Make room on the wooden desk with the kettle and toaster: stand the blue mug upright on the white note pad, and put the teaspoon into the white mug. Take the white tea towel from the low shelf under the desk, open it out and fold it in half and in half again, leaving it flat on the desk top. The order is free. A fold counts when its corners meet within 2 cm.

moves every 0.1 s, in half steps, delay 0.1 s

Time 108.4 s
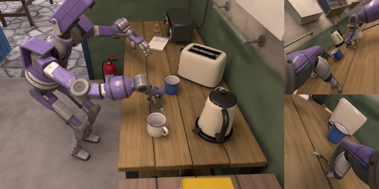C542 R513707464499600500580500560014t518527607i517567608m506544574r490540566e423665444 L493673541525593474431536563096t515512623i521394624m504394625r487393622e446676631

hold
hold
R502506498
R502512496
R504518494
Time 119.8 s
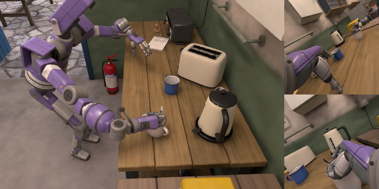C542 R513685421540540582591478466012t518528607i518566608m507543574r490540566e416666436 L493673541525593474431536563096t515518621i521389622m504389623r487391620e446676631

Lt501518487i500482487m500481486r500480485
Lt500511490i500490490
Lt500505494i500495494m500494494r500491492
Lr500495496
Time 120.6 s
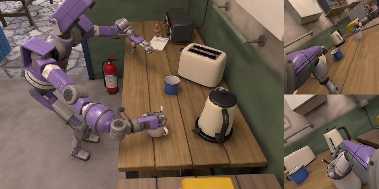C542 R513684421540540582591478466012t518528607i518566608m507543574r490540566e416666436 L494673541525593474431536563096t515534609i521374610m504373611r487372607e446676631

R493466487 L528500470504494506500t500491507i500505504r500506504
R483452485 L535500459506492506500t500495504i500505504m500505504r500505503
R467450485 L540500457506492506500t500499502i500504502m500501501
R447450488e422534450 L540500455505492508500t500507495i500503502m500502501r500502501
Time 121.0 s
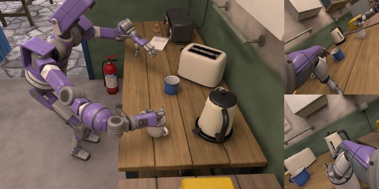C542 R510675418540540582591478466012t518528607i518566608m507543574r490540566e410667431 L501674533521595479426530560096t515522618i521384618m504383619r487383615e456677618

R430450494498498500500e410528447 L540500455505490508500t500502498m500501501r500501501
R425462506492494499500e411520455 L540500455507490507500t500500499
R430480520482488501500 L540500455507492507500t500498501
R433496531474484502500 L542500455506492506500t500497502
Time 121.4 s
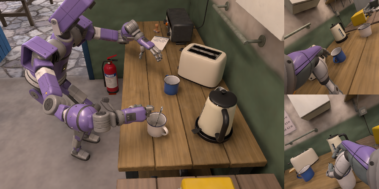C542 R495668419538546581593476470012t518528607i518566608m507543574r490540566e392672421 L509674524516597485421522557096t515524616i521385619m504384620r487384616e463675604

R439506537470482502500 L542500455506490506500t500492503i500505502m500503500
R441512539468480501500 L542498455506490506500t500499500i500501500m500501500
R440514541468478501500 L542498455506492506500t501500500
R442514542468478501500 L542500457506492506500m500499500
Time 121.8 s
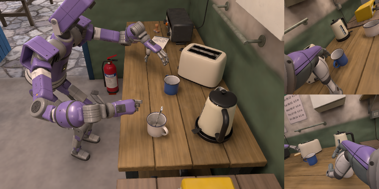C542 R482671427527564572596473488012t518528607i518566608m507543574r490540566e380672417 L518674515511599490416515552096t515521618i521387619m504385620r487384616e467670590

R440516543466478503500 L542500455506490506500
R440516541466480503500e451476484 L542500455506490506500i500499500
R440516541466480503500e451476486 L542500455506492506500t499500500
R440516541466480503500e455480490 L542500455506492506500
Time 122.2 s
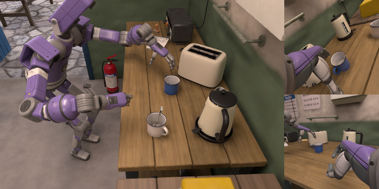C542 R469675435516580557596475509012t518528607i518566608m507543574r490540566e370668414 L526674505506600495412508547096t516521618i521385619m504385620r487384616e469664577

R440516543466480503500e456480492 L542500453506490506500
R440516543466480501500e458474493 L542504455506492506500
R440516543468480503500e460472493 L539510459504492506500
R440516541468480503500 L535518467502494504500
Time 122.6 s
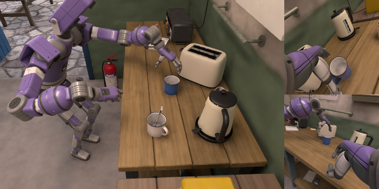C542 R457679443508592537594481527012t518528607i518566608m507543574r490540566e361663413 L534675497500600499409501542096t515521618i521385619m504385620r487384616e468655561

R438516543466478503500 L530532472502496502500
R440516543466480503500 L524534480
R440518545466480503500 L517530487
R443526540470482502500 L510518495
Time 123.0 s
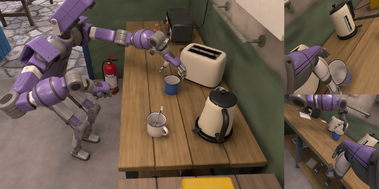C542 R444682452502599514589492544012t518528607i518566608m507543574r490540566e354658412 L539681492499600500409499541096t515521618i521385619m504385620r487384616e465651552

R447540532476484502500 L504510498
R456560523484490503500
R465584511492494501500
R474602504
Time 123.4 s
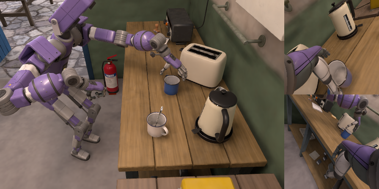C542 R434695456500600500585499552012t518528607i518566608m507543574r490540566e346653413 L539682492499600500409499541096t515521618i521385619m504385620r487384616e465652552

R482608501
R490612499500500500500
R496612500
R498608500
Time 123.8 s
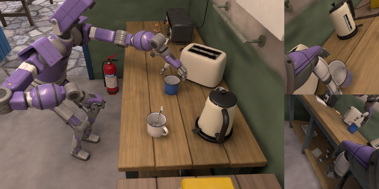C542 R432718456500600500585499552012t518528607i518566608m507543574r490540566e345655413 L539682492499600500409499541096t515521618i521385619m504385620r487384616e465652552

R500606500
R500590500
R500566500
R500536500
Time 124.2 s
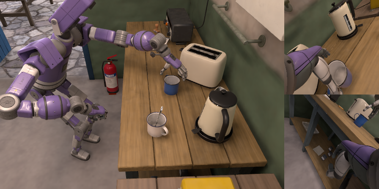C542 R431736456500600500585499552012t518528607i518566608m507543574r490540566e347664414 L539682492499600500409499541096t515521618i521385619m504385620r487384616e465652552

R500516500
hold
hold
hold
L500506500
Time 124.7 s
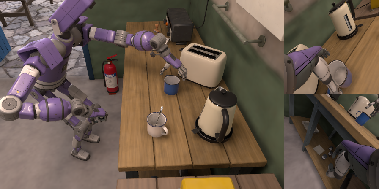C542 R431738456501600500585499552012t518528607i518566608m507543574r490540566e348665414 L539682492499600500409499540096t515521618i521385619m504385620r487384616e465652552

L498512502
L498522502
L500528502500498498500
L500534500
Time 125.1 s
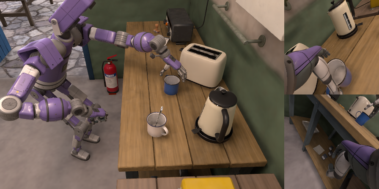C542 R431738456501600500585499552012t518528607i518566608m507543574r490540566e348665414 L539685492500600500409500540096t515521618i521385619m504385620r487384616e465654553

L500534500
L500524500
L500516500
L500508500
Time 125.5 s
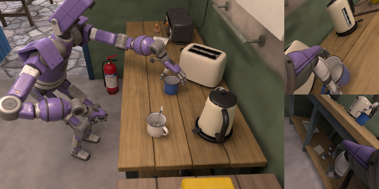C542 R431738456501600500585499552012t518528607i518566608m507543574r490540566e348665414 L539691492500600500408500540096t515521618i521385619m504385620r487384616e465658554

hold
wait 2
Lt500496502i500506503m500505503r500505503
hold
Lt500496502i500506503m500505503r500505503
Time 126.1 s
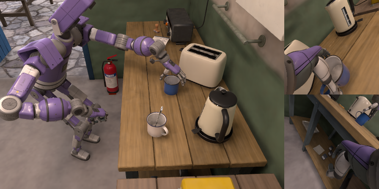C542 R431738456501600500585499552012t518528607i518566608m507543574r490540566e348665414 L539692492500600500408500540096t515520619i521388620m504387622r487386618e465659554

Li500504503m500505503r500505503
Lt500497502i500503502m500505502r500505502
Lt500497502i500504502m500505501r500505502
Lt500497502i500505502m500505500r500505501
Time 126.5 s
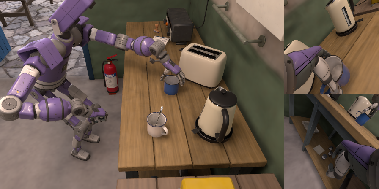C542 R431738456501600500585499552012t518528607i518566608m507543574r490540566e348665414 L539692492500600500408500540096t515516620i521392623m504393625r488392621e465659554

Lt500496502m500506500r500506500
Lt500495502i500503501m500506500
Lt500499500i500498499m500506500r500504500
Lm500506500r500505500
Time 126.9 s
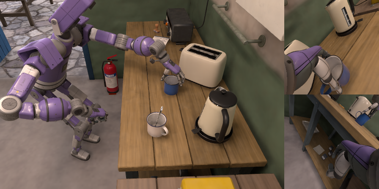C542 R431738456501600500585499552012t518528607i518566608m507543574r490540566e348665414 L539692492500600500408500540096t515514622i521395625m504400625r488399621e465659554

Lm500506501r500505500
Li500498500m500506501r500505500
Lt500497501i500501500m500501500r500501500
Lt500489503i500506502m500502500r500499500
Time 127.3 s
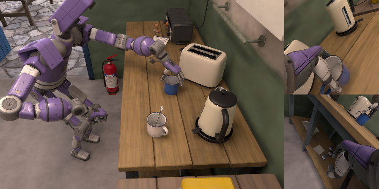C542 R431738456501600500585499552012t518528607i518566608m507543574r490540566e348665414 L539692492500600500408500540096t515514622i521393624m504406626r488404622e465659554

Lt500481504i500510503m500504500
Lt500479504i500508502
Lt500476504i499513503m500511499r500501500
Lt500477504i499513503r500506500
hold
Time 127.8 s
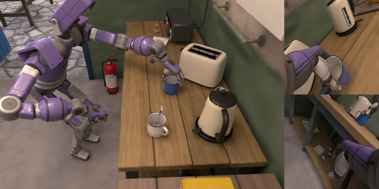C542 R431738456501600500585499552012t518528607i518566608m507543574r490540566e348665414 L539691492500600500408500540092t515510623i521398625m504408626r488404622e465659554

Lt500476504m500509499
L500500502
L498494502
L496486506
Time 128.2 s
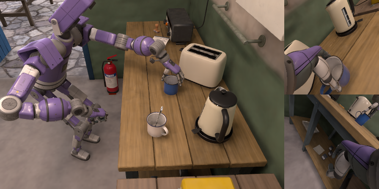C542 R431738456501600500585499552012t518528607i518566608m507543574r490540566e348665414 L539691492500600500408500540092t515511623i521398626m504408625r488409622e465659554

L491476509
L482472525
L468472544e515518565
L461478563
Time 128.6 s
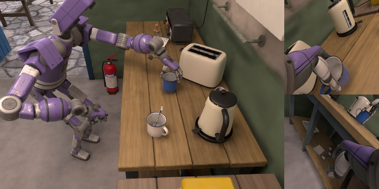C542 R431738456501600500585499552012t518528607i518566608m507543574r490540566e348665414 L536687496500600500408500540092t514510623i521399626m503408625r488409622e467660558

L456482573
L457486585
L464486595t501476504i499510502
L474490604
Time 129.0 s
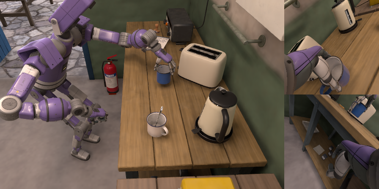C542 R431738456501600500585499552012t518528607i518566608m507543574r490540566e348665414 L527683514501600500408501540092t514511623i521399626m503408625r488409622e468668581

L481494611
L487496611
L487496617e478502599
L487494615
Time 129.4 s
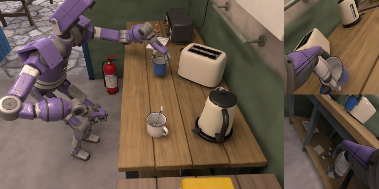C542 R431738456501600500585499552012t518528607i518566608m507543574r490540566e348665414 L524682534501600500408501540092t515511623i521399626m503408625r488409622e466671596

L489494617
L493496616
L497498614
L503498615
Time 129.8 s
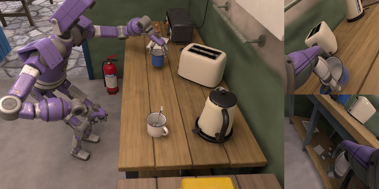C542 R431738456501600500585499552012t518528607i518566608m507543574r490540566e348665414 L522682561501600500408501540092t515511623i521399626m503408625r488409622e457670620

L507498615
L511500615
L511500615i498509502m502509500
L511500613
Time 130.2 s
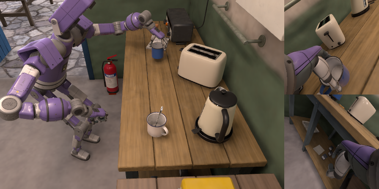C542 R431738456501600500585499552012t518528607i518566608m507543574r490540566e348665414 L524682582500600500408500540092t515511623i521399626m503408625r488409622e450669630

L509498615
L509498617
L509498613e474474530
L511500613e476476524
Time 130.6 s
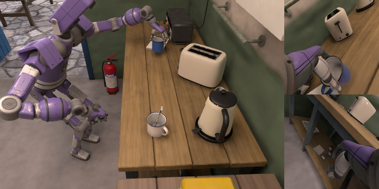C542 R431738456501600500585499552012t518528607i518566608m507543574r490540566e348665414 L526682606500600500408500540092t515510623i520399626m505408626r488409622e442665639

L509502609
R500500500 L506506597
L504508581
L502510570
